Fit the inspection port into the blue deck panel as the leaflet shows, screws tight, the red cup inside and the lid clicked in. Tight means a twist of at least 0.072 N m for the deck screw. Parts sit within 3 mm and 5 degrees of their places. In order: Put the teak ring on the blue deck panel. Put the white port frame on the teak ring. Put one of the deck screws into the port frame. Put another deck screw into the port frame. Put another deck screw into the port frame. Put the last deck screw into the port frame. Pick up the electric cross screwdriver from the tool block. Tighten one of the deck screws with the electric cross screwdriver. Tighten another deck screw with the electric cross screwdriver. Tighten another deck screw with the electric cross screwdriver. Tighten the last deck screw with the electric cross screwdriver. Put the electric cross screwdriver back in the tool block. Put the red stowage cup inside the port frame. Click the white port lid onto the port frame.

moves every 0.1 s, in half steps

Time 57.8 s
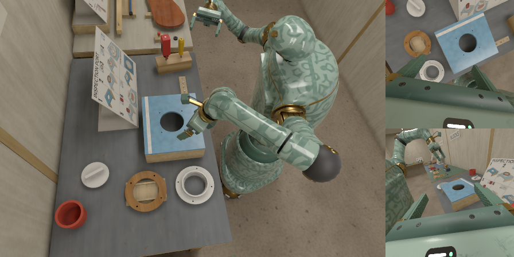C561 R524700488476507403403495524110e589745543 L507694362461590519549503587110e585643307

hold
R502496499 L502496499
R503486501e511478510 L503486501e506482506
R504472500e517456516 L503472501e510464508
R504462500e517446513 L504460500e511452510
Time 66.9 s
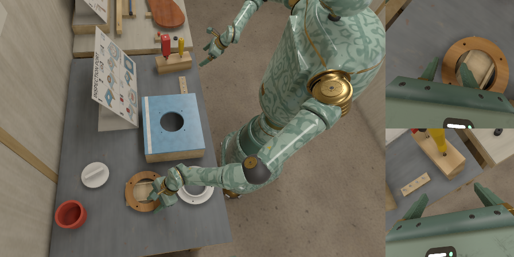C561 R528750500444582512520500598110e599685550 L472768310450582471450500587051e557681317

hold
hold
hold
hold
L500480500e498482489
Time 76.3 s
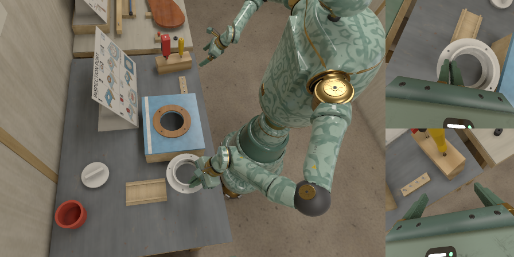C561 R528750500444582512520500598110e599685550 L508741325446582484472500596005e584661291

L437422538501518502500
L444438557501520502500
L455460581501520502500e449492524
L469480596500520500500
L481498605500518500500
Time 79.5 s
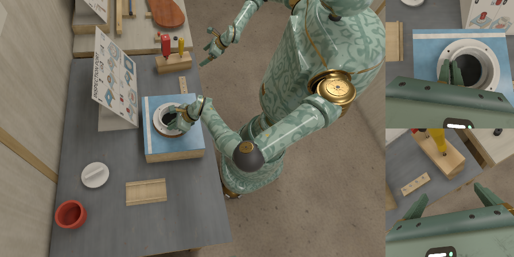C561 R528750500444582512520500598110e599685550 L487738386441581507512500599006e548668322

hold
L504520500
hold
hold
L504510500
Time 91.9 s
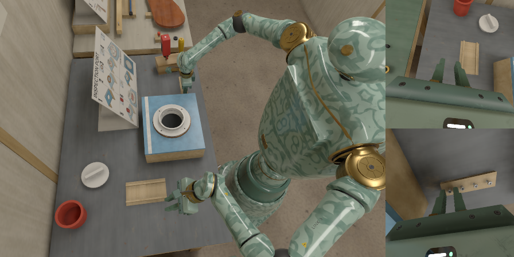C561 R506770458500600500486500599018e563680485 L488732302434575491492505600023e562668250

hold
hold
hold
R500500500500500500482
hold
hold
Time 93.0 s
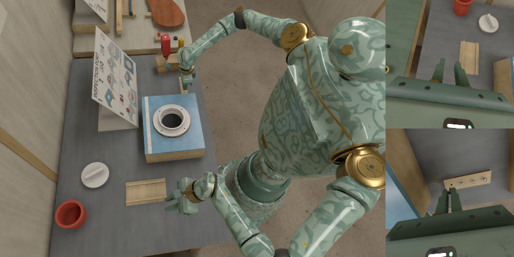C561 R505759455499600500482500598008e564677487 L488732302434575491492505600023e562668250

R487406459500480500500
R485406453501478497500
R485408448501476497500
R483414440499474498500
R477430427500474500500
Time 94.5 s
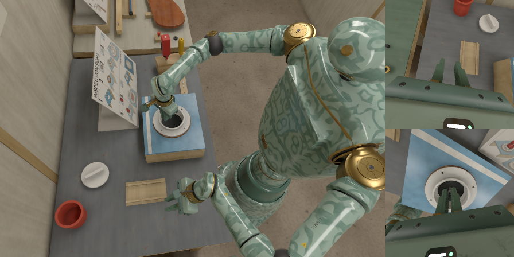C561 R483735391501600501426500567008e531678447 L488732302434575491492505600023e562668250

hold
R501502497
R501500502
hold
R497502490
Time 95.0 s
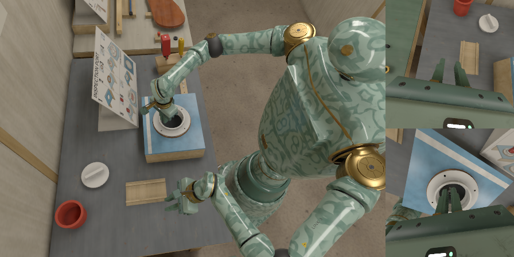C561 R483736390500600500426500567008e530679445 L488732302434575491492505600023e562668250

R490508471
R487516466
R490528476
R496532489
R498526497
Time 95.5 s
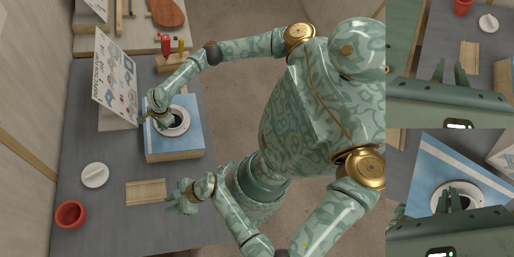C561 R480742384500600501426500567008e529681437 L488732302434575491492505600023e562668250

R500516500
hold
hold
hold
R502506499
R502512499
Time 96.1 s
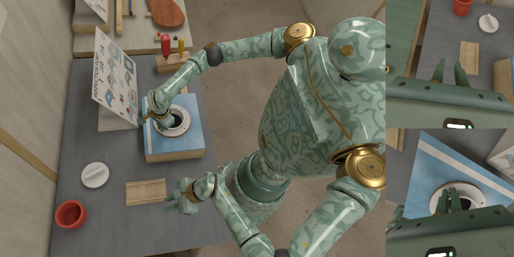C561 R480745384500600500426500567008e530683436 L488732302434575491492505600023e562668250

R502514499
R502512499
R503508501
hold
R503502498
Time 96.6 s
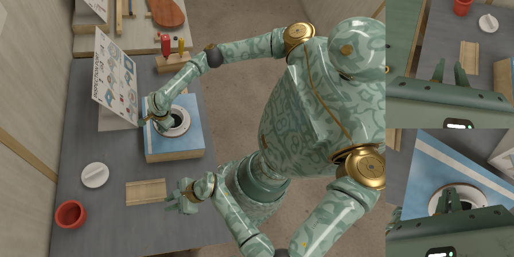C561 R480747384500600501426499567008e530684435 L488732302434575491492505600023e562668250

hold
R503502498500498500510
R503502498500498500509
hold
hold
R501494502
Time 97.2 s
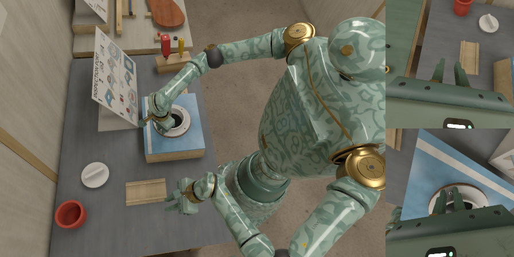C561 R481747384500600501425499566017e530684435 L488732302434575491492505600023e562668250

R501470502
R502446508500502500500
R512452539500510500500
R524470574499518498500
R530486596499520498500
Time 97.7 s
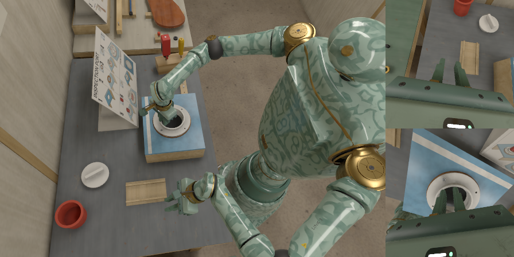C561 R483738392499600500430499571017e531680446 L488732302434575491492505600023e562668250

R532498602499522498500
R532502602499522498500
R532500602501522497500
R533500604502522499500
R532502602500522500500
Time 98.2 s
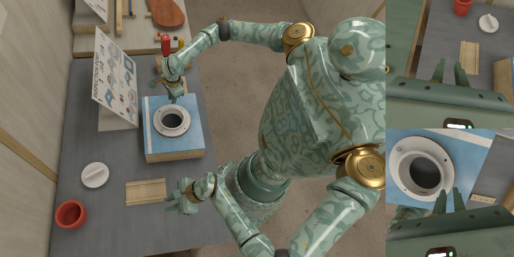C561 R491737420499600500446500584017e544677470 L488732302434575491492505600023e562668250

R530504603499522498500
R531510601501524497500
R530526596502524499500
R526544589500524500500
R523560580500524500500
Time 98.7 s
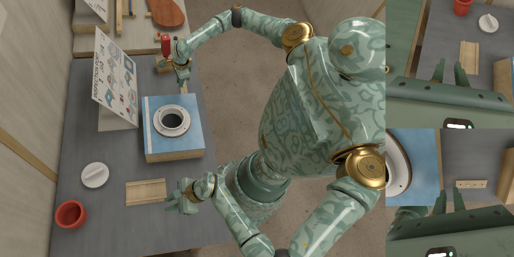C561 R499743447500600500467500594017e559673486 L488732302434575491492505600023e562668250

R522572571500522500500
R519578566500520500500
R517576560500520500500
R512568539500514500500
R506558517501506502500
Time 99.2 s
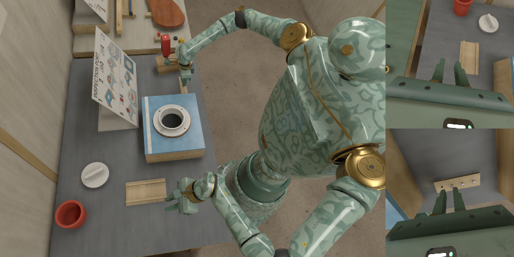C561 R504764464501600500485500599017e565678488 L488732302434575491492505600023e562668250

R501542506501502502500
R501526502
R502512499
R502504499
hold
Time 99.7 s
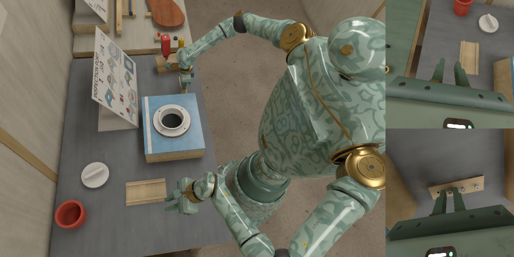C561 R505771465500600500486500599017e565681486 L488732302434575491492505600023e562668250

hold
R500498500500500500483
hold
hold
hold
R500494500
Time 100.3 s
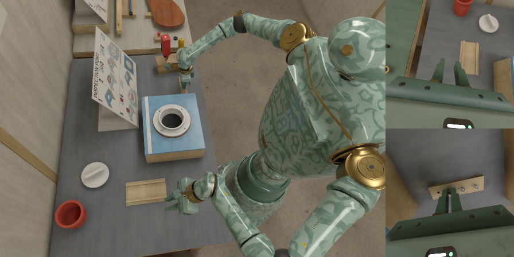C561 R505771465500600500486500599008e565681486 L488732302434575491492505600023e562668250

R501472497
R498446492500504500500
R491428473500512500500
R484422451499520498500
R478420436499524498500
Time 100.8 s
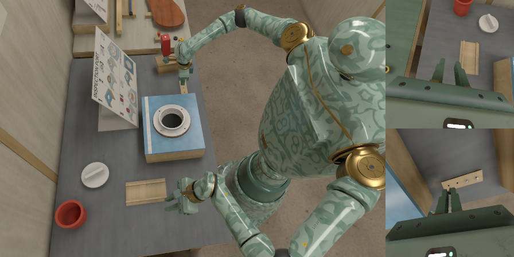C561 R502754457500600500497500600008e564675488 L488732302434575491492505600023e562668250

R475424431500526500500e466484486
R476426430500528500500
R476428430499528498500
R473436425499528498500
R471450417500528500500
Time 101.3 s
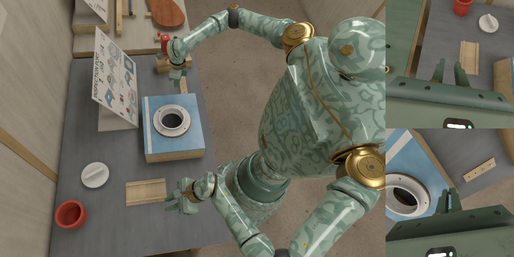C561 R494735437500600500523500597008e553672482 L488732302434575491492505600023e562668250

R468472409500528500500
R465492404500530500500
R465508404500528500500
R466514409500526500500
R472514423499522503500
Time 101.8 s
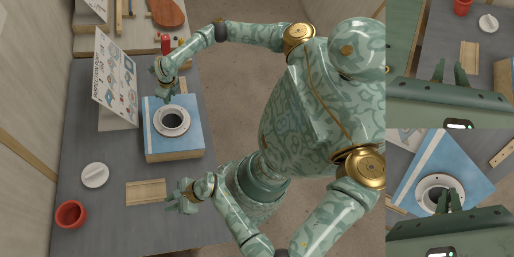C561 R485735411501600500548499588008e537675463 L488732302434575491492505600023e562668250

R480510444499516503500
R490506471
R498502492
hold
R501500502500502500500
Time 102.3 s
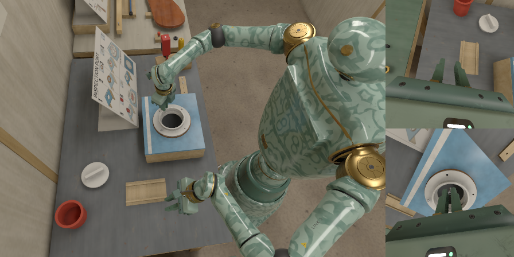C561 R482736406500600500552500585008e534676456 L488732302434575491492505600023e562668250

hold
hold
R483502510
R465508519
R469520514
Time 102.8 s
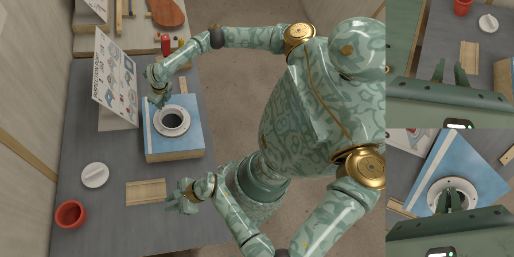C561 R478738408501600500553500585008e533676455 L488732302434575491492505600023e562668250

R482530509
R493530504
R498522501
hold
hold
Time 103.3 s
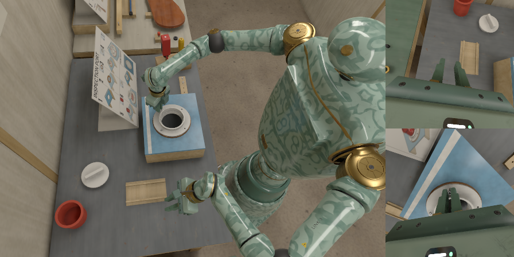C561 R476744409500600500553500585008e533679452 L488732302434575491492505600023e562668250

hold
R503506501
R503514501
R502516499
R500514500
hold
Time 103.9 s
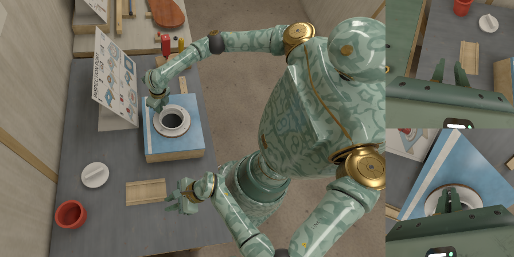C561 R476747410500600500553500585008e534681452 L488732302434575491492505600023e562668250

hold
hold
R501500497500500500510
R501500497498500501509
hold
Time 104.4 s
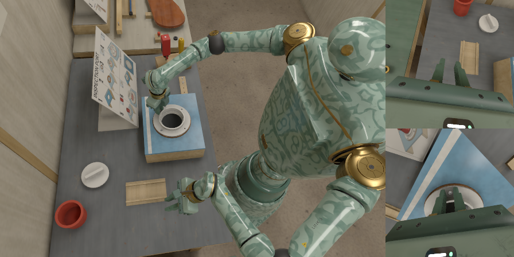C561 R476747409500600500553500585017e534681452 L488732302434575491492505600023e562668250

hold
R501484502
R501460502
R509450518500494500500
R522458548502486499500
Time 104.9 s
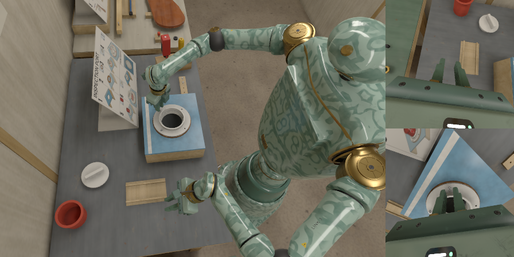C561 R477740411500600500551500586017e534678455 L488732302434575491492505600023e562668250

R533474574502480499500
R539490588499476498500
R540502593499474498500
R540508593500472500500
R539518588500472500500
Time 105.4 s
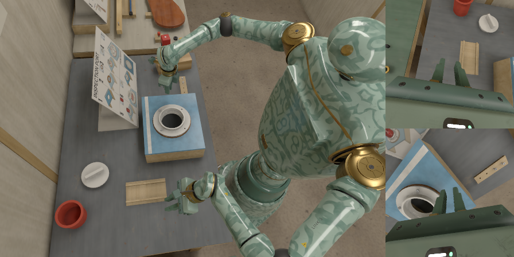C561 R487738434499600500530500595017e547675475 L488732302434575491492505600023e562668250

R538530587501474497500
R536540583501474497500
R533550578500474500500
R531556575500474500500
R533558574500474500500
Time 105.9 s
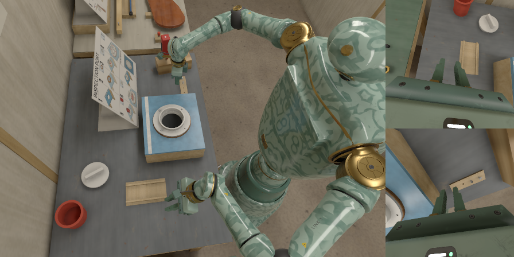C561 R497750456500600500505500600017e560675485 L488732302434575491492505600023e562668250

R532558572500474500500
R528558570501476502500
R523556554501482502500
R513550529500490500500
R505542509500496500500
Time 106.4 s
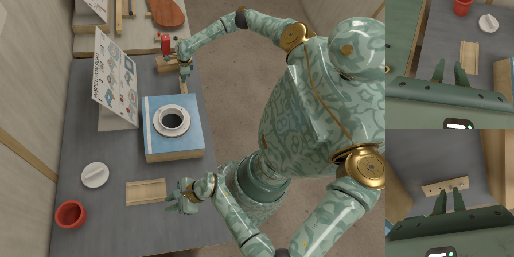C561 R503766472500600500486500599017e566678488 L488732302434575491492505600023e562668250

R501532502
R500518500e494504494
R502506499
hold
hold
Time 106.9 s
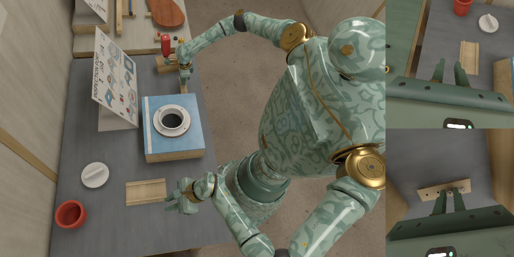C561 R504771472500600500486500599017e565680487 L488732302434575491492505600023e562668250

hold
R500500500500500500483
hold
hold
R500498500
R500484500
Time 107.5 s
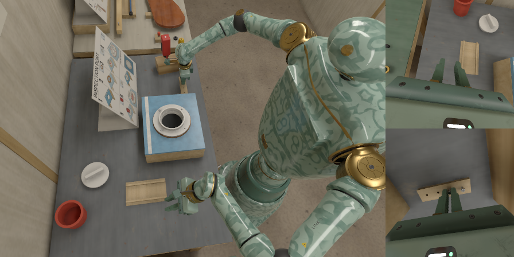C561 R504771472500600500486500599008e565680486 L488732302434575491492505600023e562668250

R501458497
R501438478500504500500
R504432453500512500500
R505432431499518498500
R505434422499520498500
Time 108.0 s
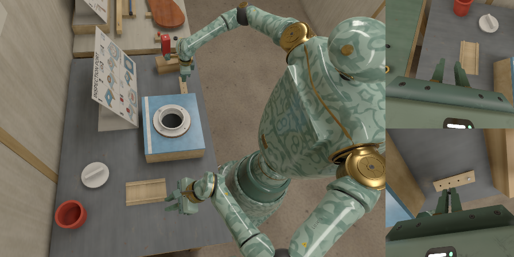C561 R504755463500600500494500600008e566673490 L488732302434575491492505600023e562668250

R504438418499522498500
R504440418499522498500
R504440418500520500500
R506440417500520500500
R506446413499522498500
